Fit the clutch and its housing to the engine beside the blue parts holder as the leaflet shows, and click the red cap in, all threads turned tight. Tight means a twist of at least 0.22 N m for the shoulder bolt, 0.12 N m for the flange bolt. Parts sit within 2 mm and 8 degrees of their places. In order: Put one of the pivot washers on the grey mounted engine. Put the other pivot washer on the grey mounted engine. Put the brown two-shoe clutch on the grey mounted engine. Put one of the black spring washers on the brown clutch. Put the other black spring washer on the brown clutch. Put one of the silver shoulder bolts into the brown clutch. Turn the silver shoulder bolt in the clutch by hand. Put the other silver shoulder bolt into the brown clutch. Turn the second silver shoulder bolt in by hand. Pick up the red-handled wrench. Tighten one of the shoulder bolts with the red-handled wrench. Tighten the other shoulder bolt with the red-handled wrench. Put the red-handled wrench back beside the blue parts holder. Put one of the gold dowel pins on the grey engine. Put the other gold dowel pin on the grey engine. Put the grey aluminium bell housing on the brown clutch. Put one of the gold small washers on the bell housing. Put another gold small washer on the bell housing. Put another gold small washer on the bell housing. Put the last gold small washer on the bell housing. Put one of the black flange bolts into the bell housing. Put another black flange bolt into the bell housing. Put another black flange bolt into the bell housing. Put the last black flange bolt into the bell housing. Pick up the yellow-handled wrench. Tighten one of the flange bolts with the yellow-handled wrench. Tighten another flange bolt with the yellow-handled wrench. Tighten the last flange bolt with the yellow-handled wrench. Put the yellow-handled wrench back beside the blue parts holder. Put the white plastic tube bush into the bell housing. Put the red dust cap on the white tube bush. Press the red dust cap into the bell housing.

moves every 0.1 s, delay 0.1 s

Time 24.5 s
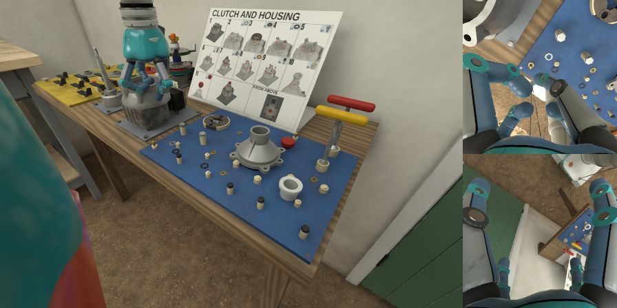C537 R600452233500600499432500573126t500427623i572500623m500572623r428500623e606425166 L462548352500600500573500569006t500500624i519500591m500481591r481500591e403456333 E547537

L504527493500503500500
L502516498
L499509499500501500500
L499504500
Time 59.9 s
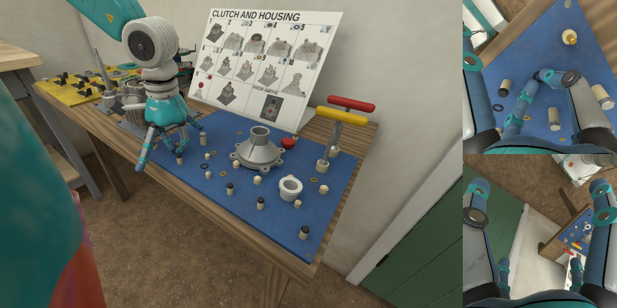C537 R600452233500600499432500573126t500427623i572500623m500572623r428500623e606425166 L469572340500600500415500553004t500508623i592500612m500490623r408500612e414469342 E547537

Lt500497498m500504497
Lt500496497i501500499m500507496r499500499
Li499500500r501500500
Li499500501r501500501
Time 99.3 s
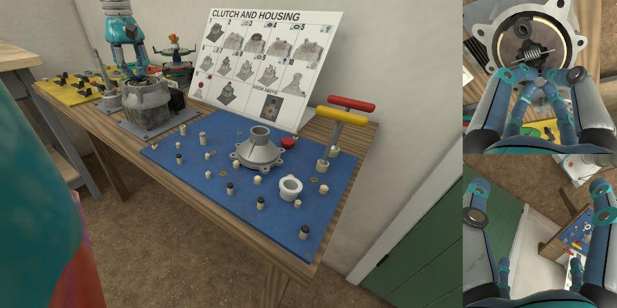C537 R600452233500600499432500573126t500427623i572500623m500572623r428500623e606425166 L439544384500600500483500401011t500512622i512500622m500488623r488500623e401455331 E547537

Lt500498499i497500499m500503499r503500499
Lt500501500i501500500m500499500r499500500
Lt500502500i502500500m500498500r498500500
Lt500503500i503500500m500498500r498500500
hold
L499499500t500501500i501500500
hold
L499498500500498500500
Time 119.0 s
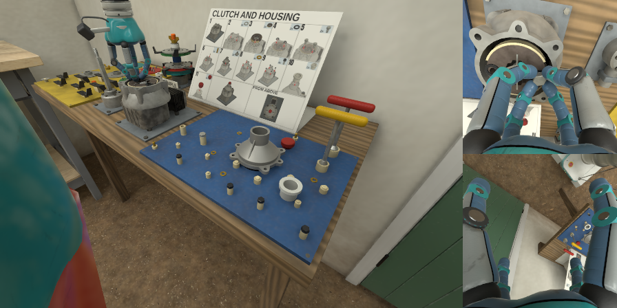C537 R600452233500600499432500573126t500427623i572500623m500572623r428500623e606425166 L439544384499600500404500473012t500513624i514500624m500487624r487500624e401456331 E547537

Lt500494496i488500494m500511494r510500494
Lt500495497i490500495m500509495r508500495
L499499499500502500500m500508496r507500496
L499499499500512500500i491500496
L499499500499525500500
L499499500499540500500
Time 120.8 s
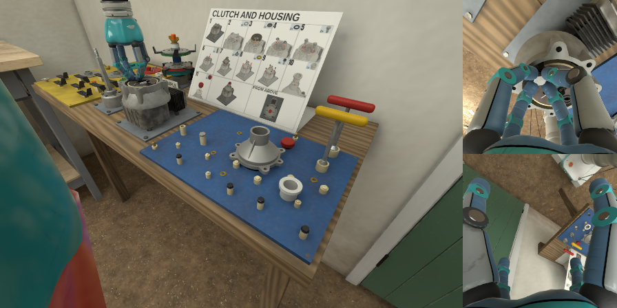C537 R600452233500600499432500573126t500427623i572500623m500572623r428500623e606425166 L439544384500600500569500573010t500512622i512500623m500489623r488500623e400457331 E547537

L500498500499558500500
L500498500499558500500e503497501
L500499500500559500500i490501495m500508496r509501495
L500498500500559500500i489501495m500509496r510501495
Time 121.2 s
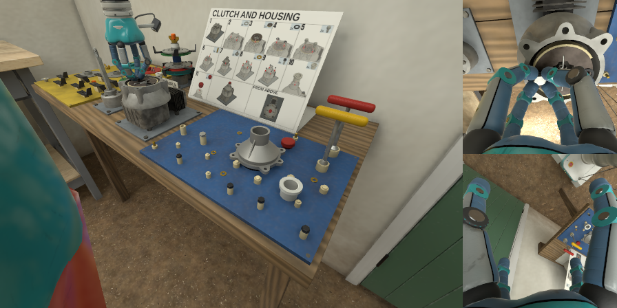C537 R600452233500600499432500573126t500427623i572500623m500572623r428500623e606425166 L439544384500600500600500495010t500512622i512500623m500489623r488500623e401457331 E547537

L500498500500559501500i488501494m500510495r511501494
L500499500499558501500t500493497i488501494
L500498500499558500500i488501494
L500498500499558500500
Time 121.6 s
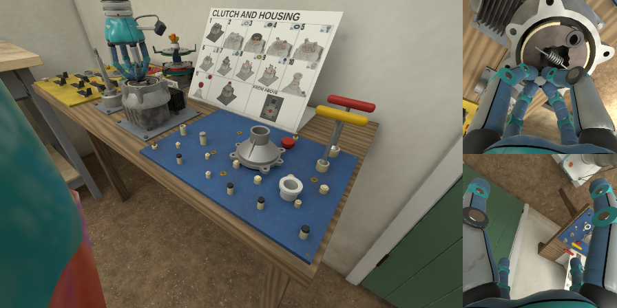C537 R600452233500600499432500573126t500427623i572500623m500572623r428500623e606425166 L439544384500600500561500421010t500512623i512500623m500489623r488500623e401456331 E547537

L499499500500556500500t500494497i490501495m500509496r510501495
L500498500500546500500t500493496i488501494m500510495r511501494
L500498499500534501500t500494497i490501495m500508496r509501495
L500499500500519501500t500496498i492501496m500507497r508501497
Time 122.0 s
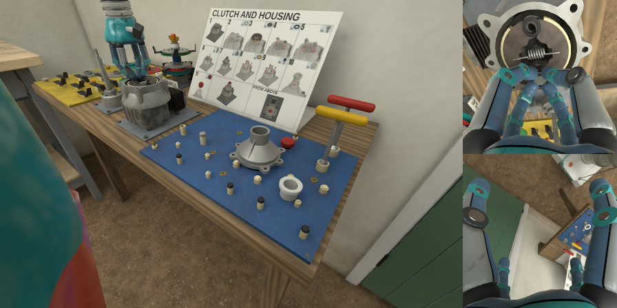C537 R600452233500600499432500573126t500427623i572500623m500572623r428500623e606425166 L439544384500600500492500400010t500512623i512500623m500489623r488500623e400456331 E547537

Li492501496r508501497
Li492501496r508501496
Li492501496r508501496
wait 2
Li492501496m500506497r508501496
Li492501496r508501496
Li492501496r508501496
Li492501496r508501496
Li492501496r508501496
Li492502496r508502496
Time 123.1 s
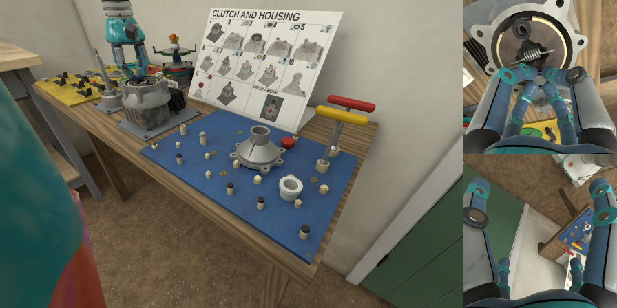C537 R600452233500600499432500573126t500427623i572500623m500572623r428500623e606425166 L439544384500600500482500402012t500514623i513500624m500488624r486500624e401457331 E547537

Lt500498499i496501498m500503499r504501498
Lt500501500i499500500m500501500r501500500
Lt500502500i502500500m500498500r499500500
Lt500503500i503500500m500497500r497500500
Lt500503500i504500500m500496500r497500500
Li503500500m500497500r497500500
Lt500501500
Lr497500500
L499499499500494500500
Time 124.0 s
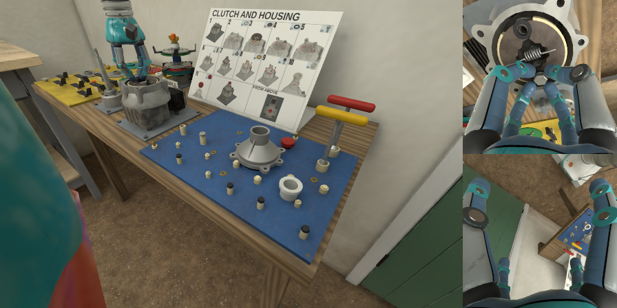C537 R600452233500600499432500573126t500427623i572500623m500572623r428500623e606425166 L439544384500600500482500402019t500517623i516500623m500484623r484500623e401457331 E547537

L499498499500484499500
L499497499500470499500
L500498500500457500500
L500499500500449500500m500499500r501500500
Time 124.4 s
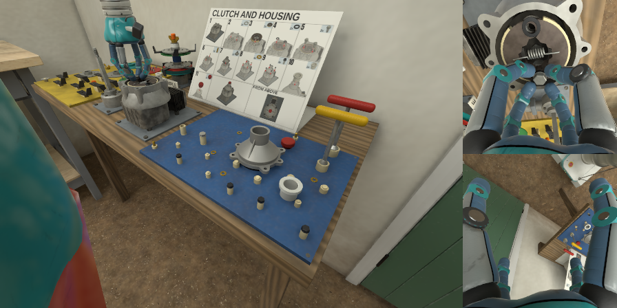C537 R600452233500600499432500573126t500427623i572500623m500572623r428500623e606425166 L439544384500600500505500400019t500517623i517500623m500484623r482500623e400456331 E547537

L500499500501446499500r501500500
L499498499501445499500
L499498499501444500500
L499499499500444500500
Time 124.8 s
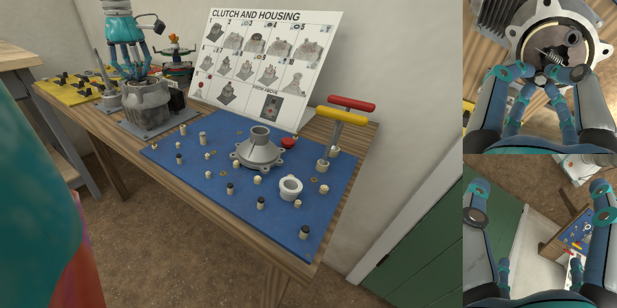C537 R600452233500600499432500573126t500427623i572500623m500572623r428500623e606425166 L439544384500600500574500433020t500517623i517500623m500483623r483500623e400456331 E547537

L500500500500445499500
L500499500501445499500
L500498499501445500500
L499498499501445500500
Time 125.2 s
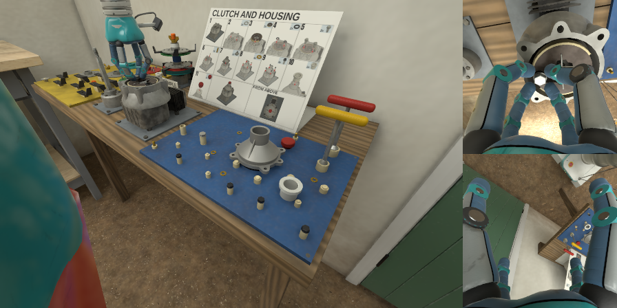C537 R600452233500600499432500573126t500427623i572500623m500572623r428500623e606425166 L439544384500600500600500508020t500517623i517500623m500483623r483500623e400457331 E547537

L500499500500445499500
L500499500500445499500
L499499499501445500500
L499499499501445500500
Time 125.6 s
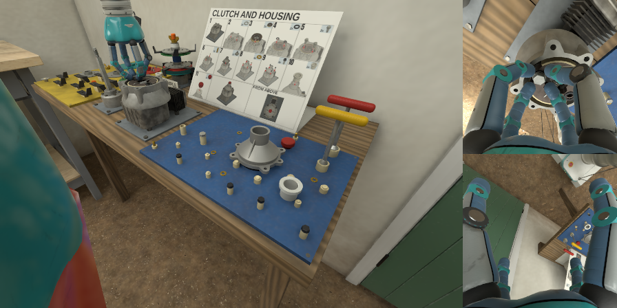C537 R600452233500600499432500573126t500427623i572500623m500572623r428500623e606425166 L439544384500600500563500578020t500517623i517500623m500483623r483500623e400457331 E547537

L500499500501444499500
L500499500500444499500
L500499500500445500500e503497501
L500499499500445500500
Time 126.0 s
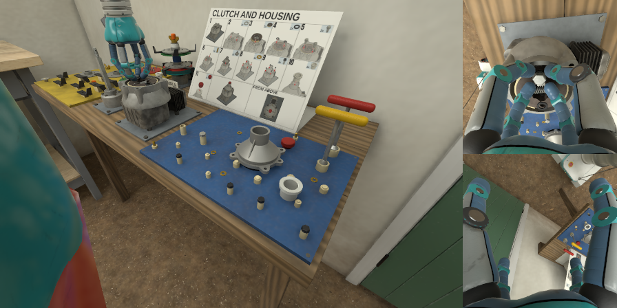C537 R600452233500600499432500573126t500427623i572500623m500572623r428500623e606425166 L439544384500600500485500599020t500517623i517500623m500483623r483500623e400457331 E547537

L500498499501445499500t500501500
L498499499501445500500
L499499500500445500500
L500500500500451499500
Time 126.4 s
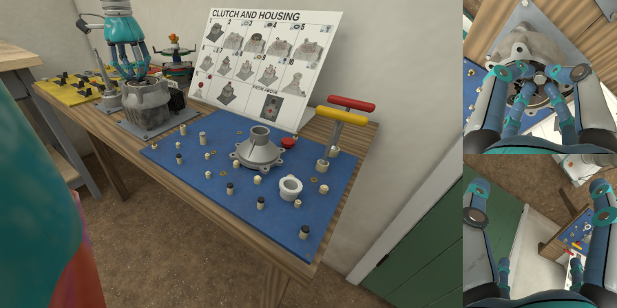C537 R600452233500600499432500573126t500427623i572500623m500572623r428500623e606425166 L439544384500600500418500558021t500517623i517500623m500483623r483500623e401456331 E547537

L500500500501463499500
L500500499500477500500
L499500499500489500500
hold
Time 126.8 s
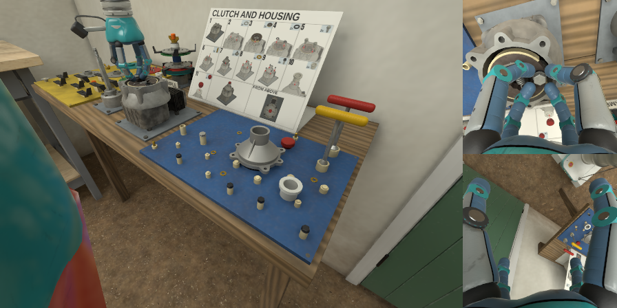C537 R600452233500600499432500573126t500427623i572500623m500572623r428500623e606425166 L439544384500600500400500505021t500517623i517500623m500483623r483500623e401456331 E547537

Lt500500501
hold
Lt500496501i495500500m500505500r504500500
Lt500496500
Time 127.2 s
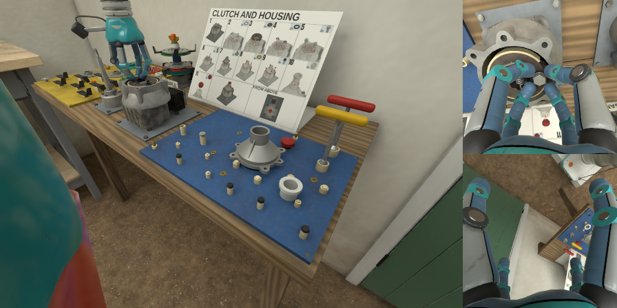C537 R600452233500600499432500573126t500427623i572500623m500572623r428500623e606425166 L439544384500600500400500502020t500516623i517500623m500483623r483500623e401456331 E547537

Lt500495500i494500500m500506500r505500500
Lt500495500i494500500m500501500r505500500
L500500500t500500499i499500500r505500500
Lt500497498i494500497m500507497r505500498
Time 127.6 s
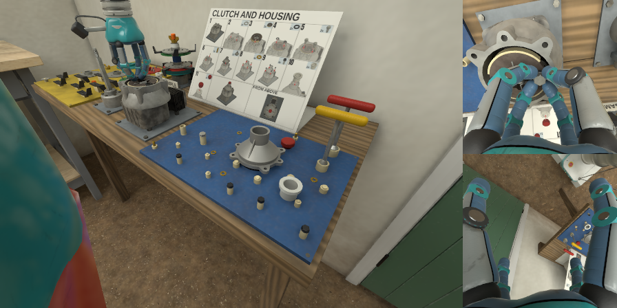C537 R600452233500600499432500573126t500427623i572500623m500572623r428500623e606425166 L439544384500600500400500502012t500512624i513500624m500487624r487500624e401456331 E547537

Lt500493496i490500494m500513494r510500494
Lt500491496i487500493m500514493r511500493
L500500500500507500500
L500500500500517500500
L500499500500530500500m500512494
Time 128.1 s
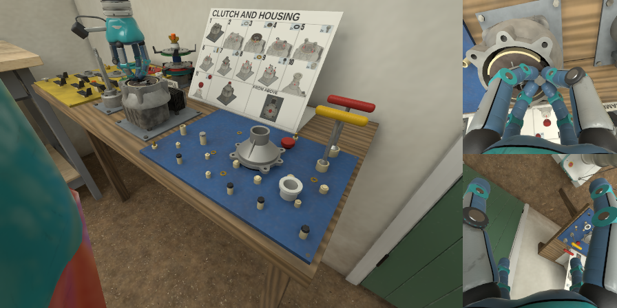C537 R600452233500600499432500573126t500427623i572500623m500572623r428500623e606425166 L439544384500600500400500506010t500512623i512500623m500488623r488500623e401456331 E547537

L500499500499543500500
L500500500499552501500
L500499500500555501500
L500499500500555500500
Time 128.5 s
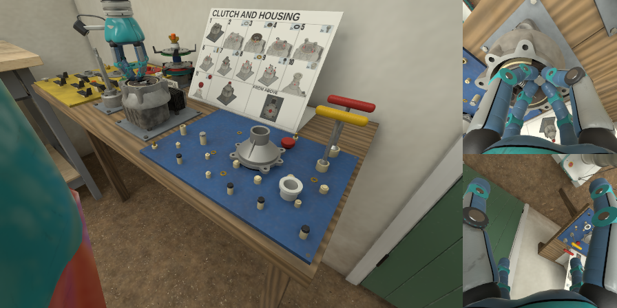C537 R600452233500600499432500573126t500427623i572500623m500572623r428500623e606425166 L439544384500600499420500560010t500512623i512500623m500488623r488500623e401456331 E547537

L500499500500555500500
L500499500500555500500
L500499500499555500500
L500499500499555501500
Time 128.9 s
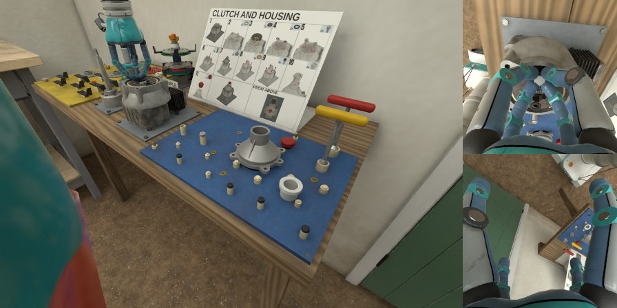C537 R600452233500600499432500573126t500427623i572500623m500572623r428500623e606425166 L439544384500600500488500599010t500512623i512500623m500488623r488500623e401456331 E547537

L500499500500556501500
L500499500500556500500
L500499500500555500500
L500499500500555500500
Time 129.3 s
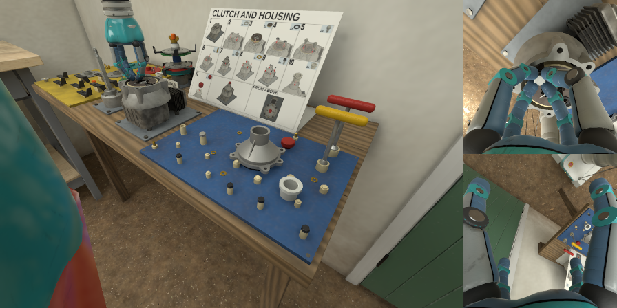C537 R600452233500600499432500573126t500427623i572500623m500572623r428500623e606425166 L439544384500600500565500576010t500512623i512500623m500488623r488500623e400457331 E547537

L500499500499555500500
L500499500499556500500
L500499500500556501500
L500499500500555501500
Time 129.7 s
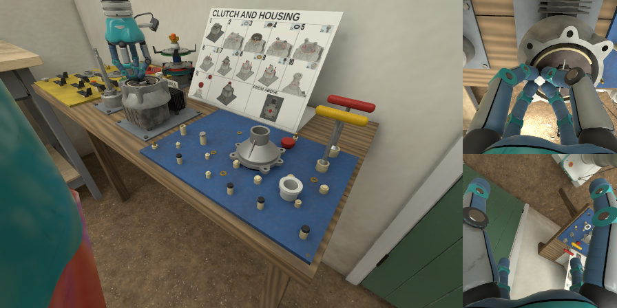C537 R600452233500600499432500573126t500427623i572500623m500572623r428500623e606425166 L439544384500600500600500505010t500512623i512500623m500488623r488500623e400457331 E547537

L500499500499555500500
L500499500499555500500
L500499499500555500500
L500499499500555501500e502497501
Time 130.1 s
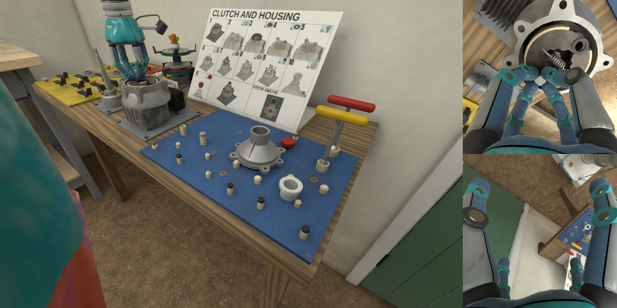C537 R600452233500600499432500573126t500427623i572500623m500572623r428500623e606425166 L439544384500600500572500431010t500512623i511500623m500488624r488500623e400457331 E547537

L500499500499555501500
L500499500499549501500
L499499500500537500500
L500499500500524500500
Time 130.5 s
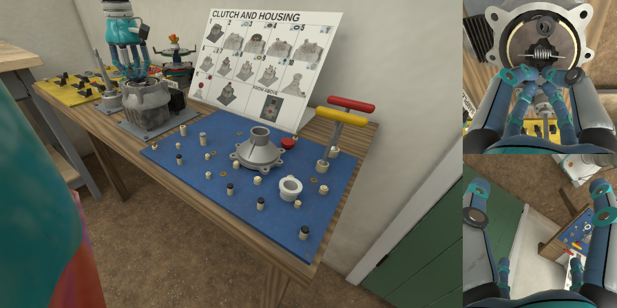C537 R600452233500600499432500573126t500427623i572500623m500572623r428500623e606425166 L439545384500600500503500400011t500512623i511500623m500488624r488500623e401457331 E547537

hold
L500499500500503500500
hold
hold
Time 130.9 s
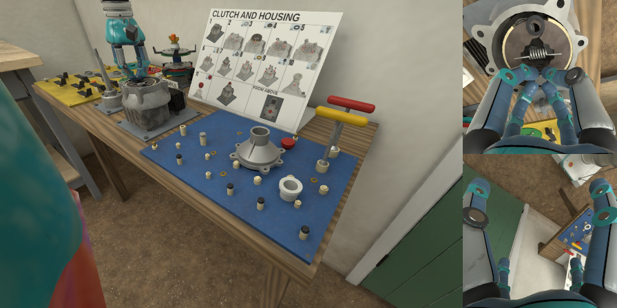C537 R600452233500600499432500573126t500427623i572500623m500572623r428500623e606425166 L439545384500600500482500402010t500512623i511500623m500488624r488500623e401457331 E547537

Lt500496498i494500497m500506497r505500498
Lt500501500i499500500m500501500r501500500
Lt500502500i502500500m500498500r499500500
Lt500503500i503500500m500497500r497500500
Lt500503500i504500500m500496500r496500500
Lt500503500i504500500m500496500
Lt500503500r499500500
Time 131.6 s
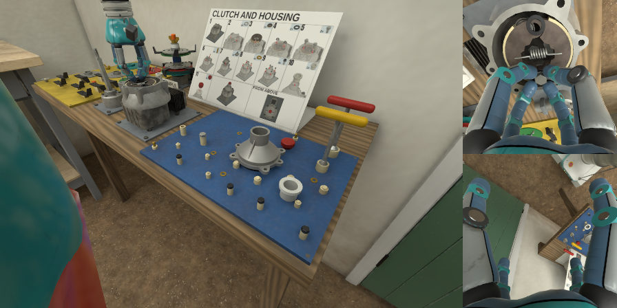C537 R600452233500600499432500573126t500427623i572500623m500572623r428500623e606425166 L439544384500600500482500402016t500515623i514500623m500486624r485500623e400457331 E547537

hold
hold
hold
L499496499t500502500i504500500m500497500r497500500
L499492499500499500500r496500500
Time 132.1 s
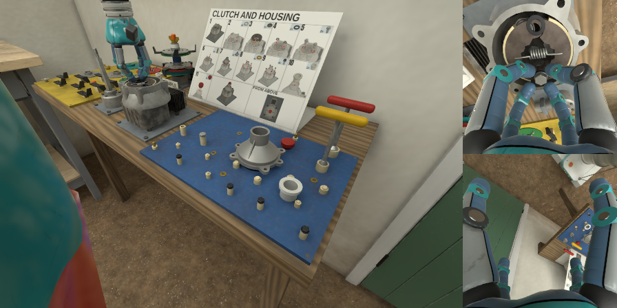C537 R600452233500600499432500573126t500427623i572500623m500572623r428500623e606425166 L439544384500600500482500402022t500518623i517500623m500483624r484500623e400457331 E547537

L501490498500495500500
L505491496500489500500i501500500
L511493492500479500500
L517494487500468499500
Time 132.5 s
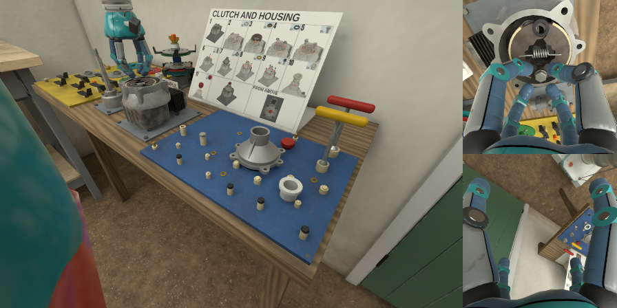C537 R600452233500600499432500573126t500427623i572500623m500572623r428500623e606425166 L440541382500600500493500400026t500520623i520500623m500480624r480500623e400456330 E547537

L523496482500458499500
L527498478501450499500
L529500477501447500500
L529500477500447499500
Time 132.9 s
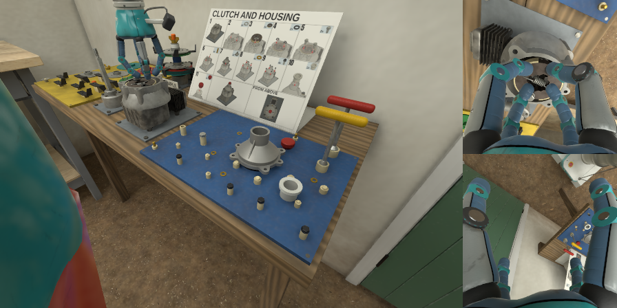C537 R600452233500600499432501573126t500427623i572500623m500572623r428500623e606425166 L451540374500600500555500416026t500520623i520500623m500480624r480500623e400455331 E547537

L526500480500452499500
L522500483500458499500
L520500484500461499500
L520501484500461500500
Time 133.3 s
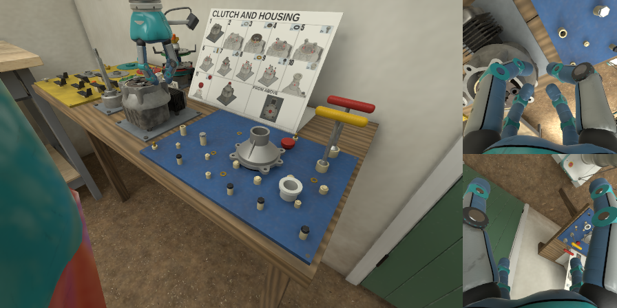C537 R600452233500600499432501573126t500427623i572500623m500572623r428500623e606425166 L461541366500600500595500469026t500520623i520500623m500480624r480500623e403457333 E547537

L524503481500456500500e512506509
L527505479501450499500
L528507479501448499500
L526511479500447499500
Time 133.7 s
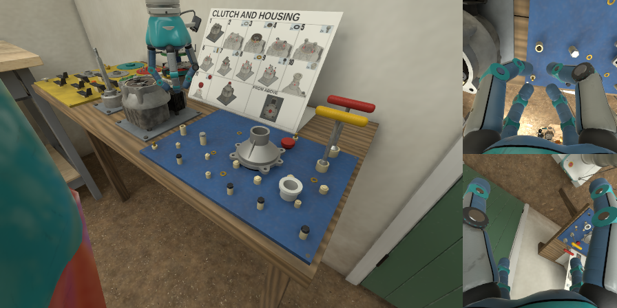C537 R600452233500600499432500573126t500427623i572500623m500572623r428500623e606425166 L472542358500600500594500535026t500520623i520500623m500480624r480500623e407460336 E547537

L524516480500446499500
L522520482500447499500
L516522487500452499500e518517509
L510522492500460500500e514512507
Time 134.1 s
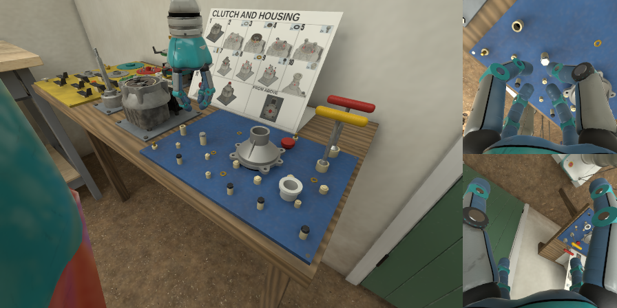C537 R600452233500600499432500573126t500427623i572500623m500572623r428500623e606425166 L482550350500600500543500590026t500520623i520500623m500480624r480500623e414467341 E547537

L504516496500471500500e509510504
L501510498500482500500
L500505499501490499500
L500502500501495499500
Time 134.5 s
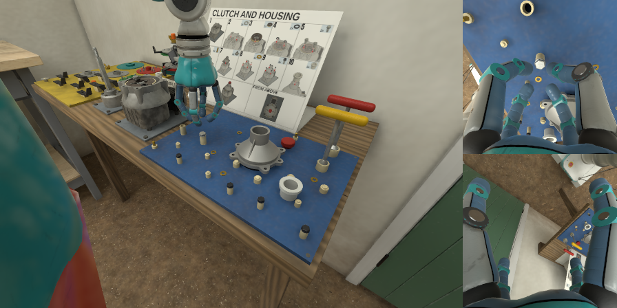C537 R600452233500600499432500573126t500427623i572500623m500572623r428500623e606425166 L484557349499600500507500600026t500520623i520500623m500480624r480500623e418471343 E547537

L499500500500498500500
hold
hold
L500504499
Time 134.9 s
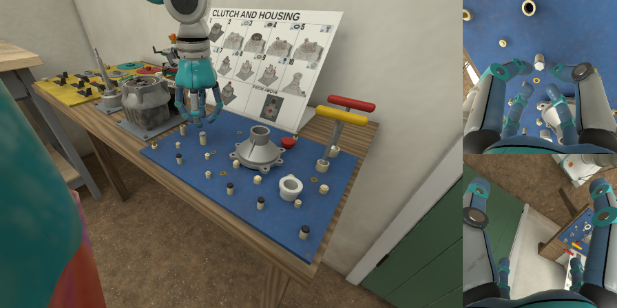C537 R600452233500600499432500573126t500427623i572500623m500572623r428500623e606425166 L484557349500600500504500600026t500520623i520500623m500480624r480500623e418472343 E547537

L500511498
L499517499
L499519499
L499515499
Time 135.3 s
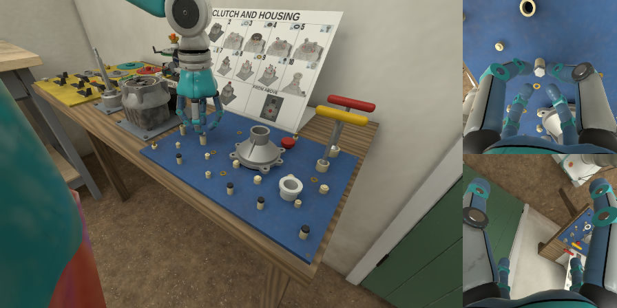C537 R600452233500600499432500573126t500427623i572500623m500572623r428500623e606425166 L484563349500600500504500600026t500520623i520500623m500480624r480500623e419474344 E547537

L499509499
L500504499
hold
hold
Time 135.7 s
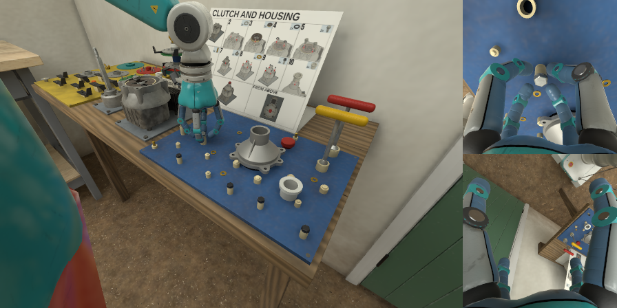C537 R600452233500600499432500573126t500427623i572500623m500572623r428500623e606425166 L484567348500600500504500600026t500520623i520500623m500480624r480500623e420477344 E547537

hold
Lt500495500i495500500m500506499r505500500
hold
Lt500494500i494500500m500506500r505500500
Lt500494500i494500500m500505500r505500500
Lt500495500i494500500m500505500r505500500
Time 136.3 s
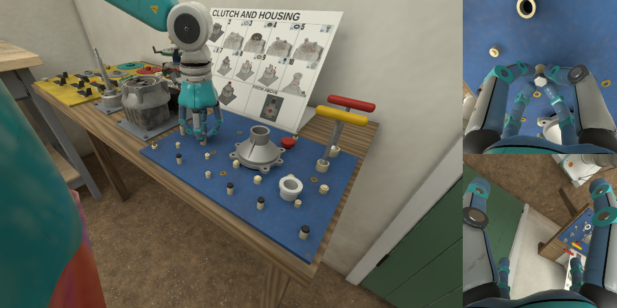C537 R600452233500600499432500573126t500427623i572500623m500572623r428500623e606425166 L484567348500600500504500600016t500515623i516500623m500485623r484500623e420477344 E547537

Lt500500499i494500500m500501500r501500500
Lt500496497i495500497m500506497r505500497
Lt500491495i489500493m500512493r511500494
Lt500487493i484500489m500517490r517500490
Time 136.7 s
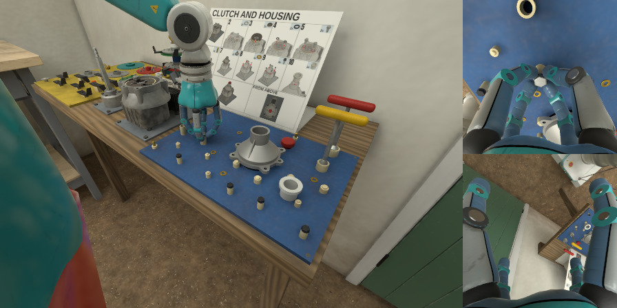C537 R600452233500600499432500573126t500427623i572500623m500572623r428500623e606425166 L484567348500600500504500600013t500513623i512500624m500487624r486500624e420477344 E547537

Lr517500491
Lt500488494i486500492m500516491
hold
hold
L500496500
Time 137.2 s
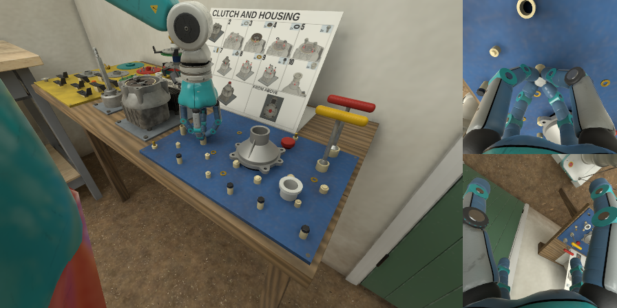C537 R600452233500600499432500573126t500427623i572500623m500572623r428500623e606425166 L484567348500600500504500600010t500511623i510500622m500488623r488500622e420477344 E547537

L500492500
L500490499
L499490499
L499490499
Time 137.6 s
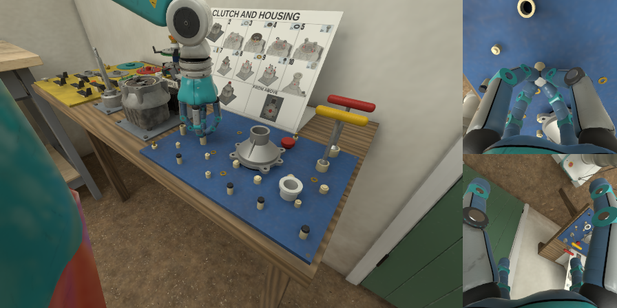C537 R600452233500600499432500573126t500427623i572500623m500572623r428500623e606425166 L484565348500600500504500600010t500511623i510500622m500488623r488500623e420476344 E547537

L500489500
L499489501500498500500
L497488502500494500500
L490483506500485500500
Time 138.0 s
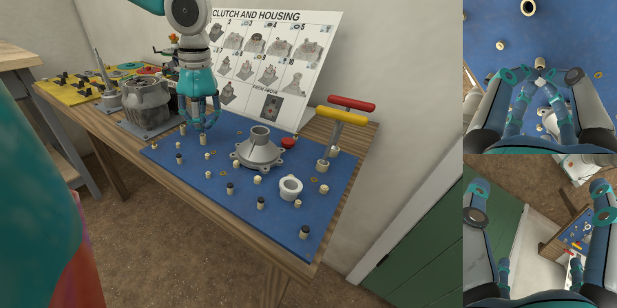C537 R600452233500600499432500573126t500427623i572500623m500572623r428500623e606425166 L484561349500600500503500600010t500511623i510500622m500488623r487500623e419474344 E547537

L482477512500475500500
L474472519500465499500
L469470523500459499500
L470473522500462500500
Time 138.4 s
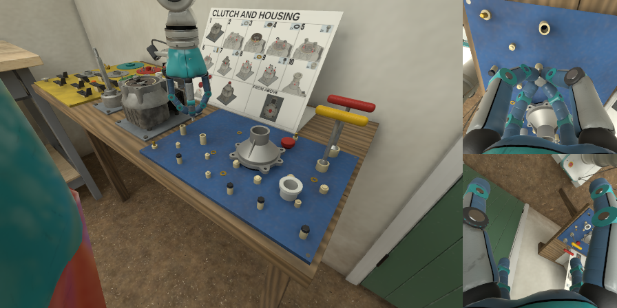C537 R600452233500600499432500573126t500427623i572500623m500572623r428500623e606425166 L477552354500600500468500595010t500511623i510500622m500488623r487500623e412467340 E547537

L475478519500469500500
L479482516500473500500
L479483515500474500500m499516491
L474481519500469500500m499517491
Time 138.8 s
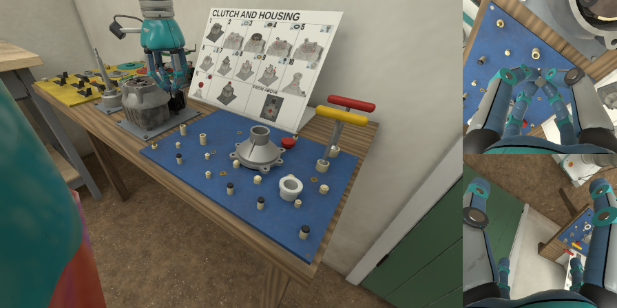C537 R600452233500600499432500573126t500427623i572500623m500572623r428500623e606425166 L466543362500600500427500568010t500511623i510500622m500488623r487500623e405459335 E547537

L470479522500464500500m499517491
L470483522500465500500i487500493m499516491
L474490519501471500500m499516491
L483498512501479500500m499516491
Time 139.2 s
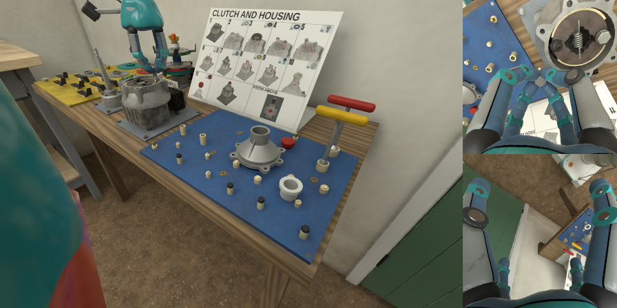C537 R600452233500600499432500573126t500427623i572500623m500572623r428500623e606425166 L454535371500600500403500525010t500511623i511500622m500488623r488500623e400454330 E547537

L491504506500487500500m499516490
L496505502500493500500m498516490
L498503501500497500500m498516490
Lm498516491
